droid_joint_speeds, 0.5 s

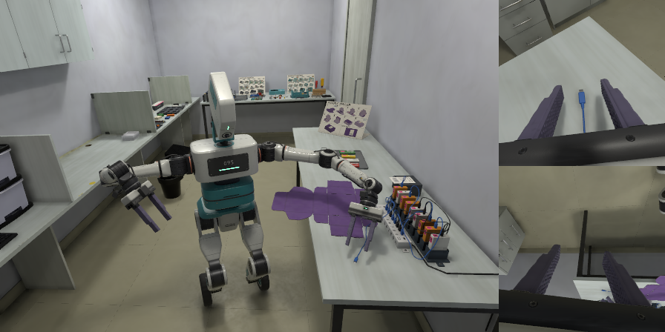R joints 105 87 -79 109 -63 83 152, 424 -334 212, 33 47 -82, -82 57 0, 70. L joints 85 58 -88 54 -51 62 -65, 645 400 67, 46 -54 -71, -76 -65 0, 62. Torso joints 241. Base. Camera 1448 -236 860, -88 23 -40, 28 96 -6

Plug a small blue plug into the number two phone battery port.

[-0.01, -0.02, 0.00, -0.01, 0.00, -0.01, 0.00, 0.45, 0.00, 0.02, 0.00, 0.01, 0.00, -0.01, 0.00, 0.52, 0.000, 0.000, 0.000, 0.002]
